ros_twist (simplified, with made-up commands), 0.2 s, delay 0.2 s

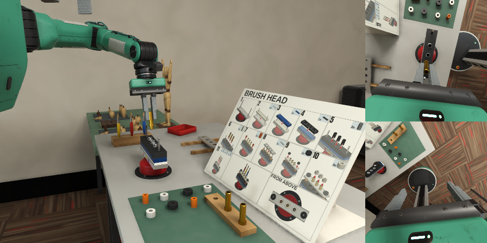R 395 -151 453, 0 0 -100, 0 -100 0, 110. L 436 317 177, 11 -25 -96, -92 -38 0, 13. Base. Camera 574 -591 381, -4 97 -24, 100 4 -1

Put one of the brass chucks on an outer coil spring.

right_twist: {linear: {x: 0.004, y: -0.001, z: -0.001}, angular: {x: 0.00, y: 0.00, z: 0.00}}
right_gripper: {position: 0.110}
left_twist: {linear: {x: -0.001, y: 0.002, z: -0.016}, angular: {x: 0.00, y: 0.00, z: 0.00}}
left_gripper: {position: 0.000}
cmd_vel: {linear: {x: 0.000, y: 0.000}, angular: {z: 0.00}}
